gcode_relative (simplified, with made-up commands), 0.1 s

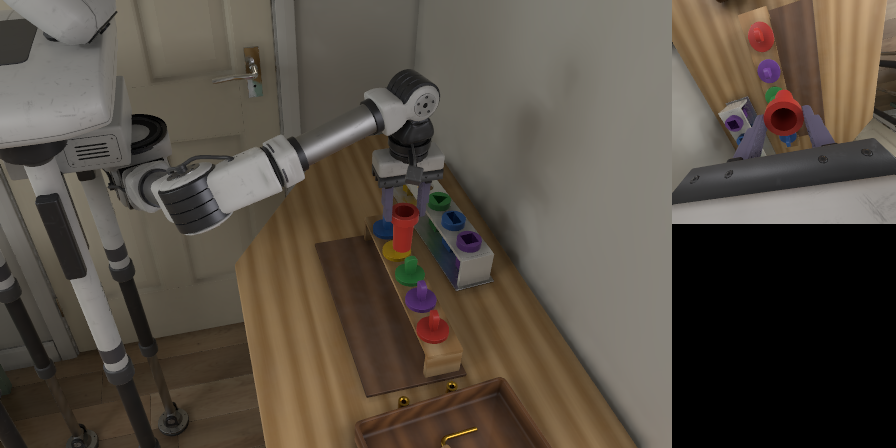R 694 -262 259, 0 -1 -100, -100 1 0, 50. Camera 378 -1072 943, 18 75 -64, 97 -24 -1

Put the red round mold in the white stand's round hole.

G91 G1 X10.9 Y20.3 Z2.6 A0.2 B0.0 C0.3 S44.4
